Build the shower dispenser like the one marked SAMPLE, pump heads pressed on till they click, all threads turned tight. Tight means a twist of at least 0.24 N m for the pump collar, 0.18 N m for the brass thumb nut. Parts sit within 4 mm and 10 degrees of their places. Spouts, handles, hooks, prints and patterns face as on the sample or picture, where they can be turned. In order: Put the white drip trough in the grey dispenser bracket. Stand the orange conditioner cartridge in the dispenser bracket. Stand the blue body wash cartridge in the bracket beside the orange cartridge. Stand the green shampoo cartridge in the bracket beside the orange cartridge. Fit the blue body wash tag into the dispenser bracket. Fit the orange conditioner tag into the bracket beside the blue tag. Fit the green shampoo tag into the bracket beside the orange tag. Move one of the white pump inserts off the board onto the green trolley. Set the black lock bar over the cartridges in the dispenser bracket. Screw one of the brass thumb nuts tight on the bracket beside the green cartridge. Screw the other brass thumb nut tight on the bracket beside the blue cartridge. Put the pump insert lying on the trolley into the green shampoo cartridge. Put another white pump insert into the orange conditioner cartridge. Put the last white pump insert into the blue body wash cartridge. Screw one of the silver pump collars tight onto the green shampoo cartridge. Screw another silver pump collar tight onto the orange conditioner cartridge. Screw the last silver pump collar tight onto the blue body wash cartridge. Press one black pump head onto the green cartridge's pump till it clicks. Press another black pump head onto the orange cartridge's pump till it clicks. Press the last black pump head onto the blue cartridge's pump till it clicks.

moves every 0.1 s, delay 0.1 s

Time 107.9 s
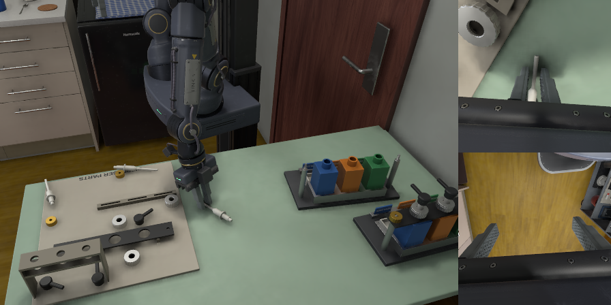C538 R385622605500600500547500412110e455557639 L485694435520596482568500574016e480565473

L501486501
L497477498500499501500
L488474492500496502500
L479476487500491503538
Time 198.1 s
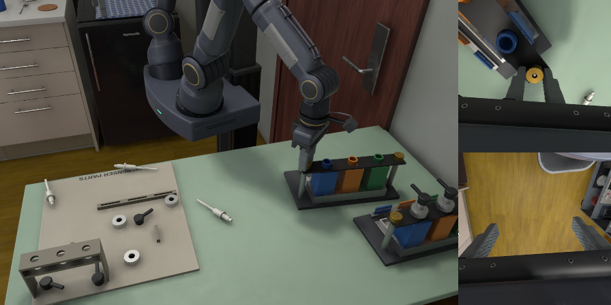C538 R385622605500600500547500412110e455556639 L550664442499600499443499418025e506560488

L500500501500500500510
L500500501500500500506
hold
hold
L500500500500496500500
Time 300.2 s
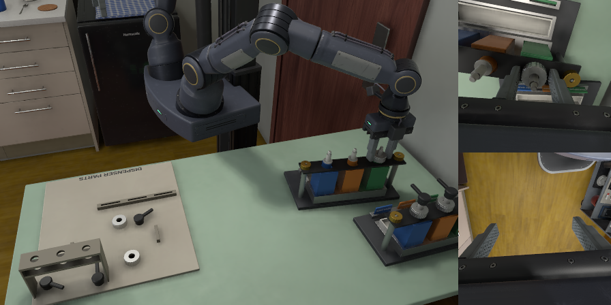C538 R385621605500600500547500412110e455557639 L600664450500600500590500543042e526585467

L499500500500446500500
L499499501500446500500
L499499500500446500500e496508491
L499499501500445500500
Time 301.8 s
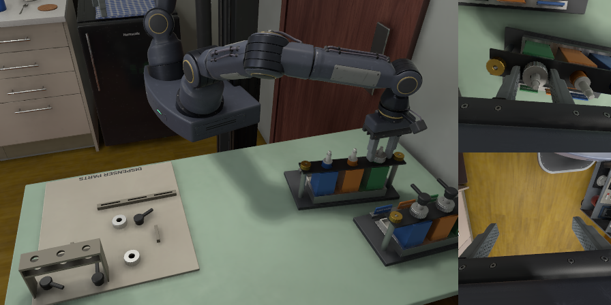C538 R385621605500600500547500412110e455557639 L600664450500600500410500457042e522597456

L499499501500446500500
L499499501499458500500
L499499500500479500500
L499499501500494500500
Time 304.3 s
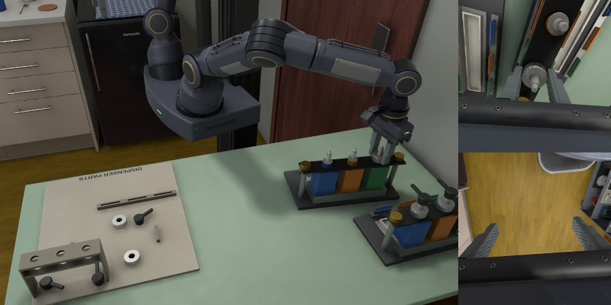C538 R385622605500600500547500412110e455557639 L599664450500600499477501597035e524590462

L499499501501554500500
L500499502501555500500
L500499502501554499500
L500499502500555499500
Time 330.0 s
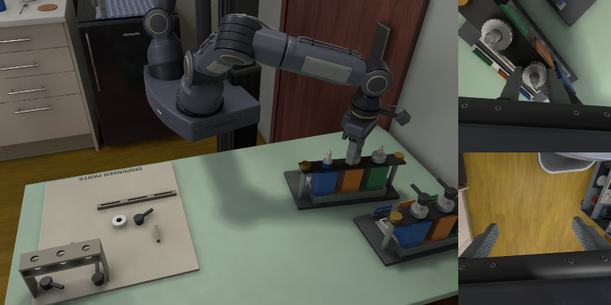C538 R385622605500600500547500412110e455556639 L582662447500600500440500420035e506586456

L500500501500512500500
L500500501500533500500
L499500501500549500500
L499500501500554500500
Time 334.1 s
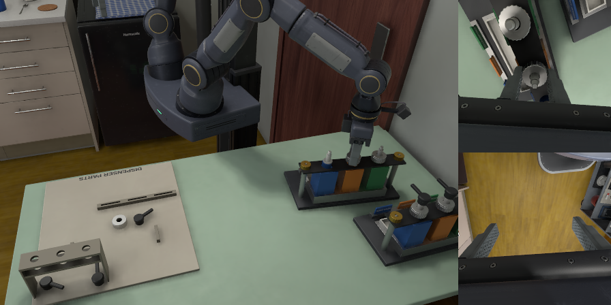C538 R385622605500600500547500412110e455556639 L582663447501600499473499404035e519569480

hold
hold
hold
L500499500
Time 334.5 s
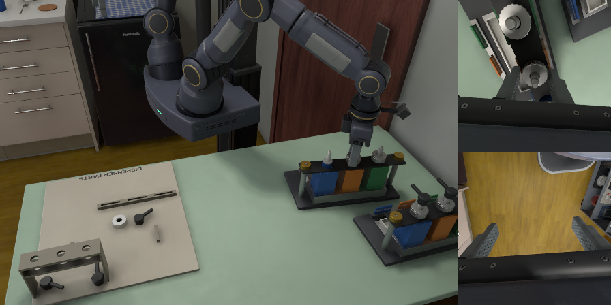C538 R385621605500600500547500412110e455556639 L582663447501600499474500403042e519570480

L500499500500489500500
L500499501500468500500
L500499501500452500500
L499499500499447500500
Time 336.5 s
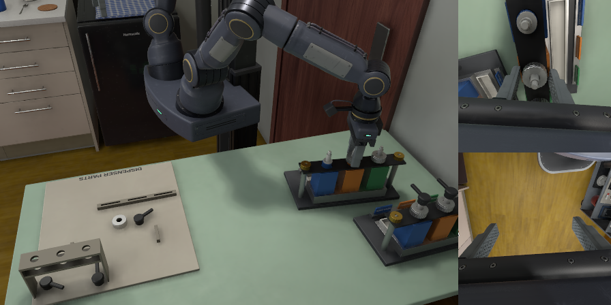C538 R385621605500600500547500412110e455556639 L582663447500600500497500600042e512575468

L499499501500445500500
L499499500500446500500
L500499500500446500500
L500500501499446500500
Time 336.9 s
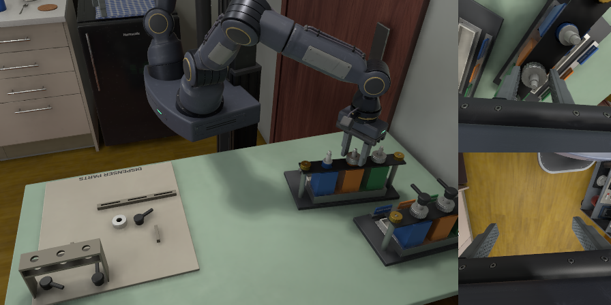C538 R385621605500600500547500412110e455556639 L582663447500600500427500568042e510577465

L500500501499446500500
L499499501500446500500
L499499501500445500500
L499499501499446500500e495511489
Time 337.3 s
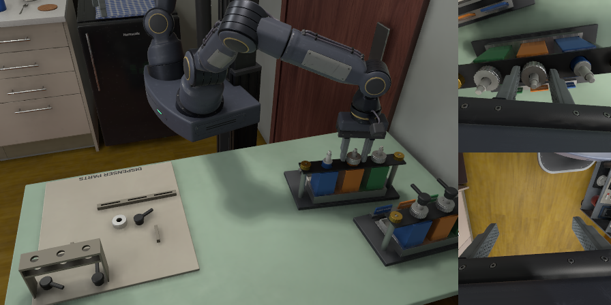C538 R385621605500600500547500412110e455556639 L582663447500600500401500486042e508581460

L500500501499447500500
L500499500500447500500
L500499500500457500500
L499499501500477500500
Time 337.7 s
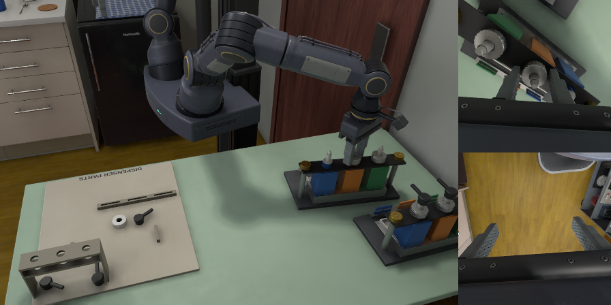C538 R385621605500600500547500412110e455557639 L582663447501600500430500428042e506585457

hold
hold
L500499501500501500490
hold
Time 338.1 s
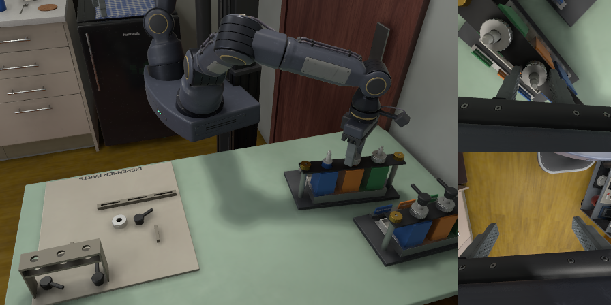C538 R385621605500600500547500412110e455557639 L582663447501600500439500421042e506586456

hold
hold
L499500500500512500500
L499500500500532500496
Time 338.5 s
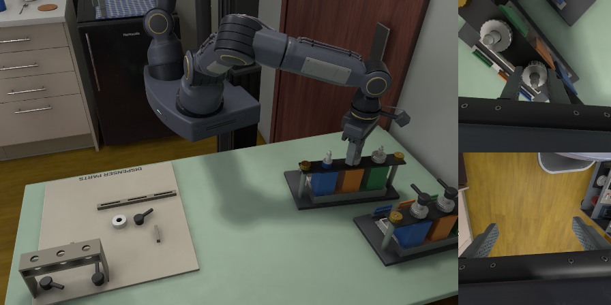C538 R385621605500600500547500412110e455557639 L582663447501600500434500425034e506586456

L499500501500548500500
L499500501500553500500
L499500501500555500500
L499500500500555500500
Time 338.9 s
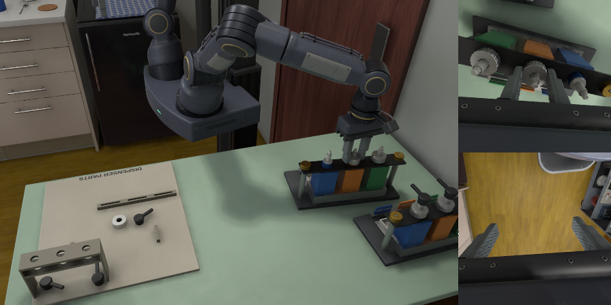C538 R385622605500600500547500412110e455557639 L582663447501600499401501489034e508581460

L499500500500554500500
L499500500500555500500
L499500500500555500500
L499500500500554500500
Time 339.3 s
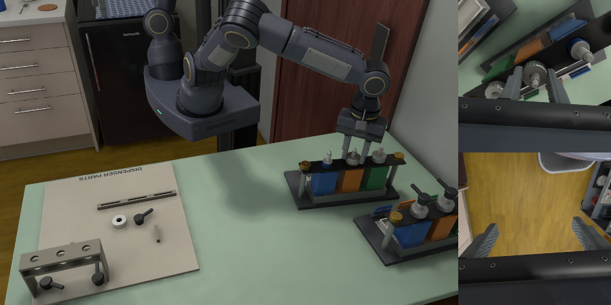C538 R385622605500600500547500412110e455557639 L582663447501600500416501554034e509579463

L499500501500554500500
L499500501500555500500
L499500501500554500500
L499500501500555500500
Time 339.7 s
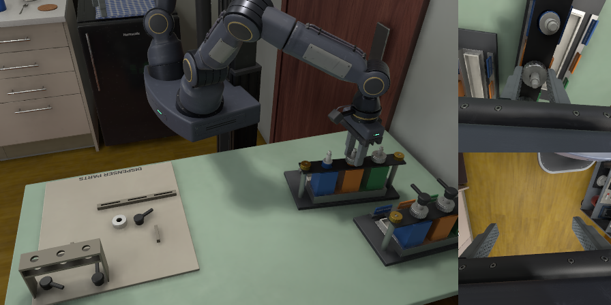C538 R385621605500600500547500412110e455557639 L582663447500600500489500599034e512575468

L499500501500554500500
L498500501500554500500
L498500501500554500500
L499500501500554500500
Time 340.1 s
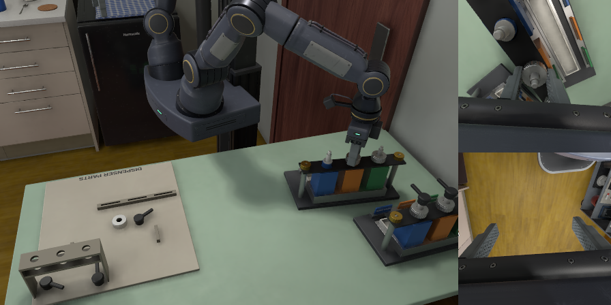C538 R385621605500600500547500412110e455557639 L582663447501600500554500584034e513574470

L499500501500554500500
L499500501500555500500
L499500501500553500500
L499500501500554500500
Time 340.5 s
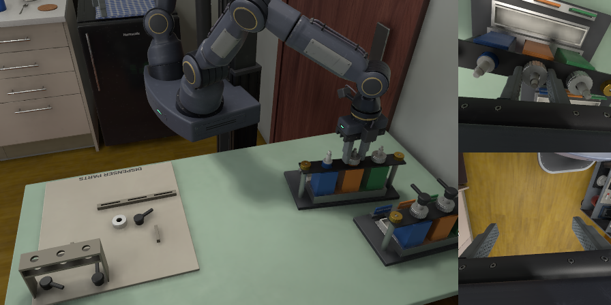C538 R385621605500600500547500412110e455557639 L582663447501600500599499511034e515572474

L499500501500554500500
L499500501500555500500
L499501501500555500500
L499501501500555500500
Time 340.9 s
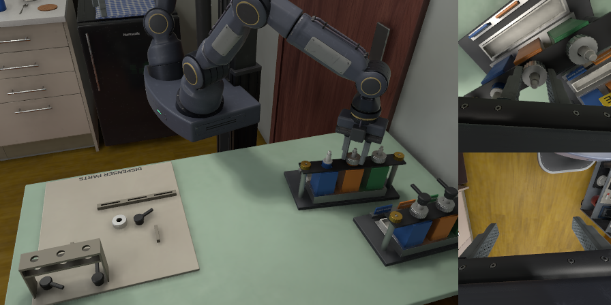C538 R385621605500600500547500412110e455557639 L582663447501600500578499438034e517571476

L499500501500555500500
L499500501500554500500
L499500501500553500500
L499501501500554500500
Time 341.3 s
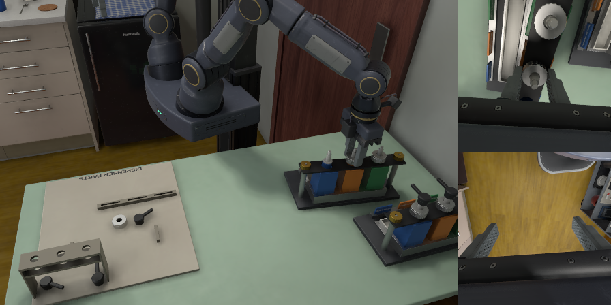C538 R385622605500600500547500412110e455557639 L582663447501600499520499402034e518570478

L499500501500542500500
L499500500500522500500
L499500500500506500500
hold
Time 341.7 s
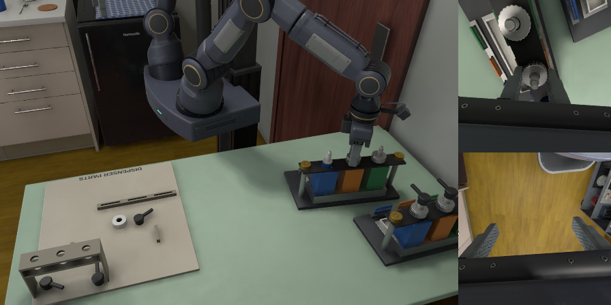C538 R385622605500600500547500412110e455557639 L582663447501600499473500404034e519570480

hold
L499500501500500500510
L499500501500500500507
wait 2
L500500500
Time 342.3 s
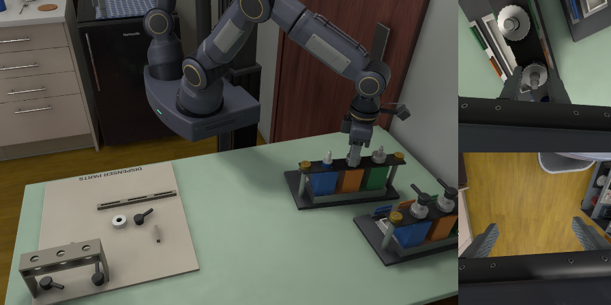C538 R385622605500600500547500412110e455557639 L582664447501600500472500404044e519570480

hold
L500499500499488500500
L500499501499468500500
L499499501500453500500
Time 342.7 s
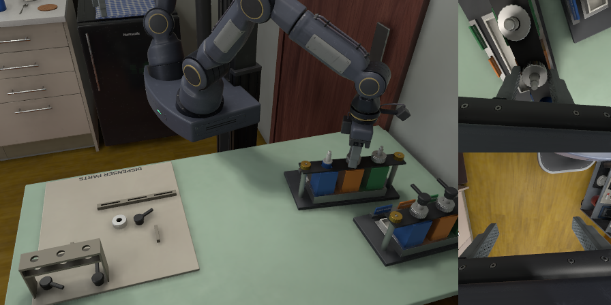C538 R385621605500600500547500412110e455557639 L582664447501600499478499402041e519570480

L499499500500449500500
L500499500500447500500
L500499501500447500500
L499499501499448501500
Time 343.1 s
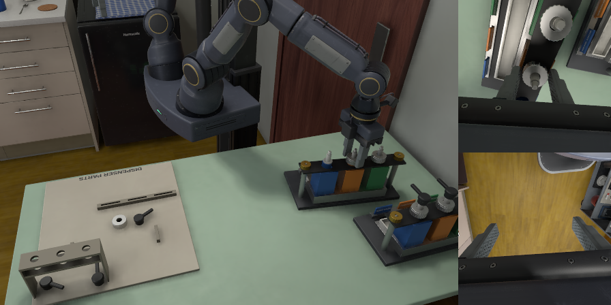C538 R385621605500600500547500412110e455557639 L582664447501600500556499417041e517571477

L499499501499447500500
L499499501500447500500
L499500500500448500500
L500500500499447501500
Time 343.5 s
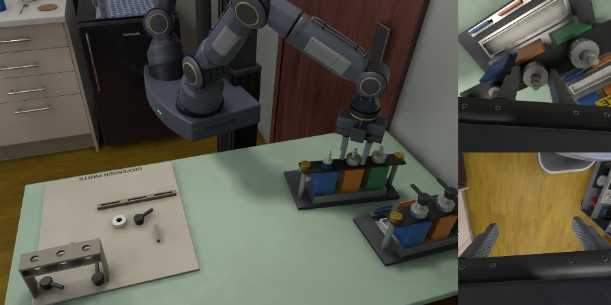C538 R385621605500600500547500412110e455557639 L582664447501600500595499469041e516571475

L500499501499448501500
L500499501500447500500
L499499501500446500500
L499499500500447500500
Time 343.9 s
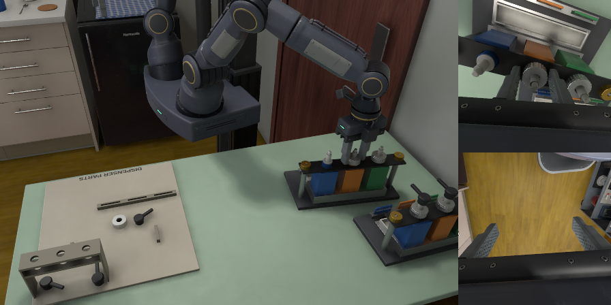C538 R385621605500600500547500412110e455557639 L582664447501600500585500553041e514573471

L499499501500448500500
L499500501500446500500
L499500501499447501500
L500499500499447500500
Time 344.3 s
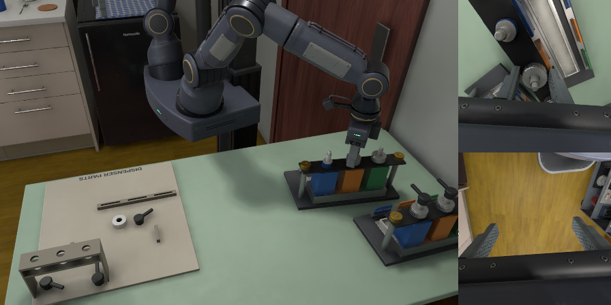C538 R385621605500600500547500412110e455557639 L582664447500600500525500597041e512575468

L500499500499447500500
L499499500500459500500
L499499501500479500500
L500499501500494500500
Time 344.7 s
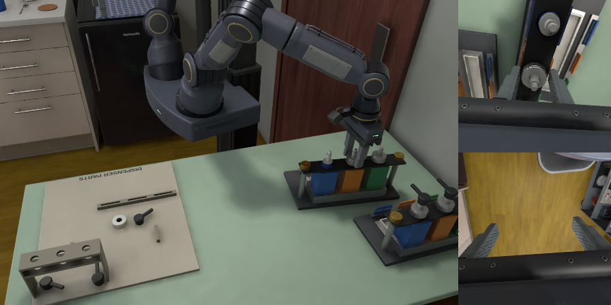C538 R385621605500600500547500412110e455557639 L582664447500600500461500592041e511577466

hold
L500499501500500500491
hold
hold
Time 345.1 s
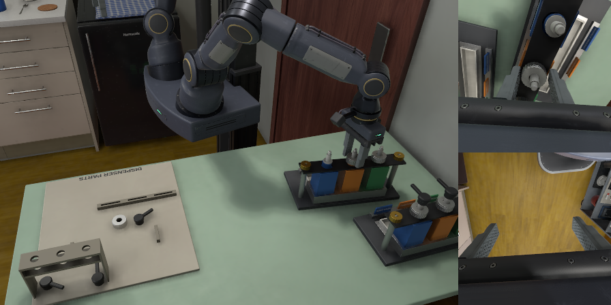C538 R385621605500600500547500412110e455557639 L582664447500600500459500591041e511577466

hold
L499500501500501500495
hold
L499500501500511500500
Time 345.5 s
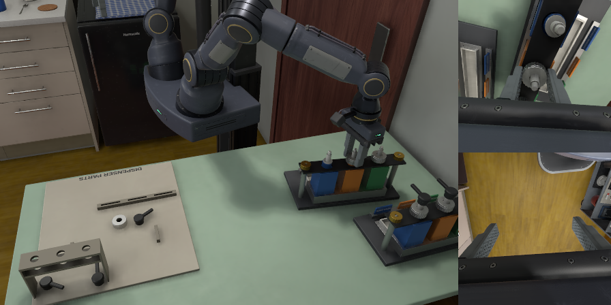C538 R385621605500600500547500412110e455557639 L582664447500600500460500592035e511577466

L499500501500530500500
L499500501500545500500
L499500501500550500500
L499500501500552500500
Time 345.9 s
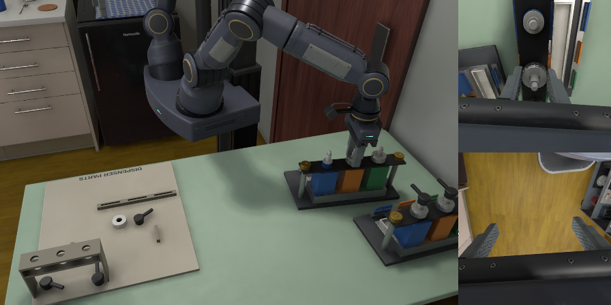C538 R385622605500600500547500412110e455557639 L582664447501600500504500600035e512576468

L499500501500551500500
L499500500500551500500
L499500500500552500500
L499500500501551500500
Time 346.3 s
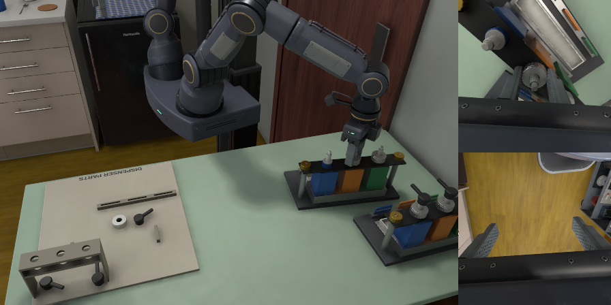C538 R385622605500600500547500412110e455557639 L582664447501600500577500563035e514573471

L499500500500550500500
L499500501500551500500
L499500501500551500500
L499500500500551500500
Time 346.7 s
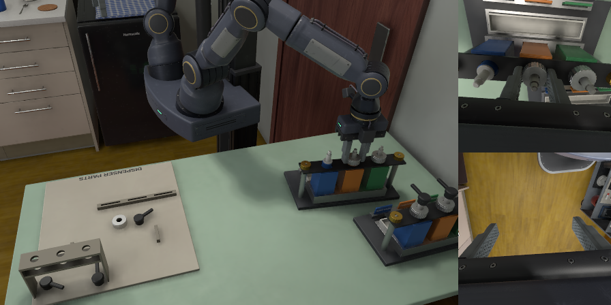C538 R385622605500600500547500412110e455557639 L582664447501600500600499505035e515572473

L499500500500551500500
L499500500500551500500
L499500500500550500500
L499500501500544500500
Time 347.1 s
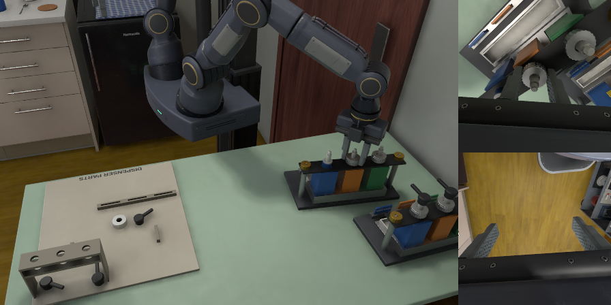C538 R385621605500600500547500412110e455557639 L582664447501600500577499436035e517571476

L499500501500536500500
L499500501500529500500
L499500501500525500500
L499500501500525500500
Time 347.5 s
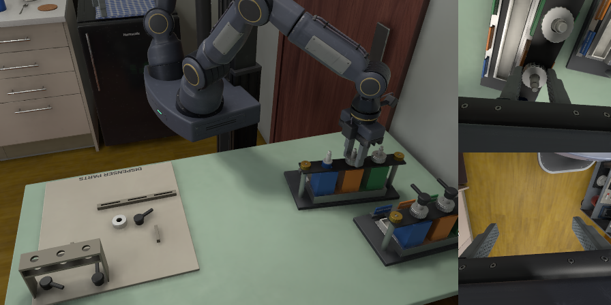C538 R385621605500600500547500412110e455557639 L582664447501600499533499405035e518571478

L499500501500525500500
L499500501500521500500
L500499501500492500500
hold
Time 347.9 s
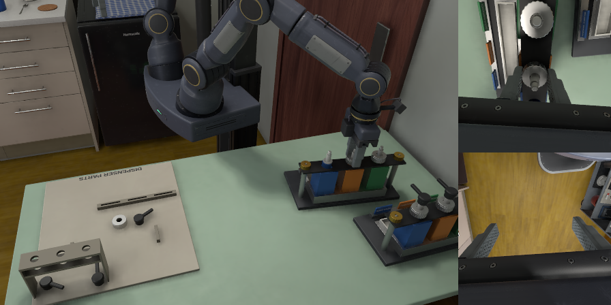C538 R385622605500600500547500412110e455557639 L582664447500600499515499401034e519570478

hold
hold
hold
L499499501500499500490
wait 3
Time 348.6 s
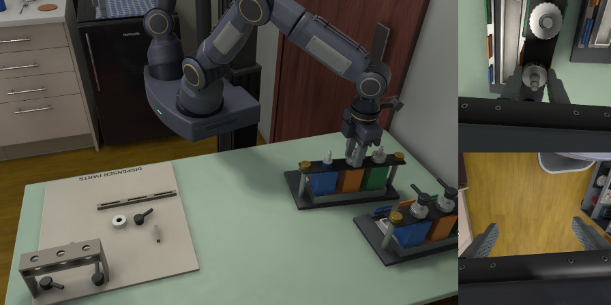C538 R385621605500600500547500412110e455557639 L582664447500600500523500403034e519571478

hold
hold
L499499501500502500500
L499499501500508500500
L500499501500511500500
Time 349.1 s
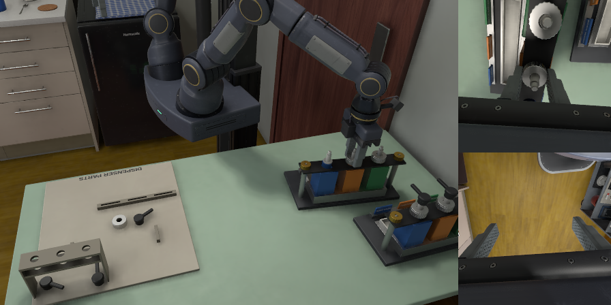C538 R385621605500600500547500412110e455557639 L582664447500600499521499402034e518571478

hold
hold
hold
L499499500500506499500
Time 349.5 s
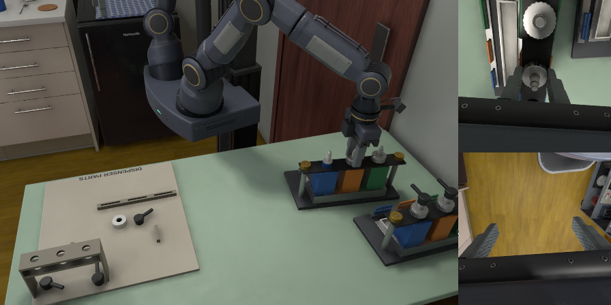C538 R385621605500600500547500412110e455557639 L582664447500600499513499401034e519571478

L499499500500511499500
hold
L500499501499504500500
hold
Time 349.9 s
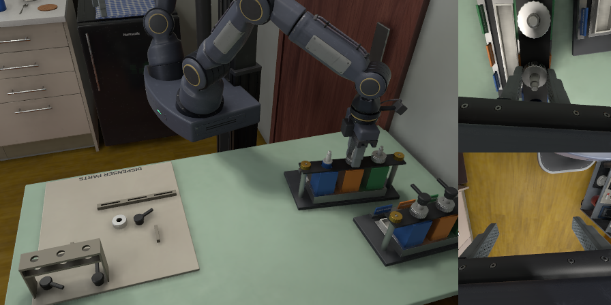C538 R385621605500600500547500412110e455557639 L582664447500600500505500400034e519570479

hold
L499499500500502500512
hold
hold
hold
